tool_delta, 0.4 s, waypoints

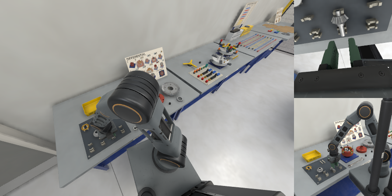R -227 629 214, 0 100 0, 82 0 57, 25. Base. Camera 1564, 0 77 63, 100 0 0

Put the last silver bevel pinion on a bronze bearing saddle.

R508501509500500500495
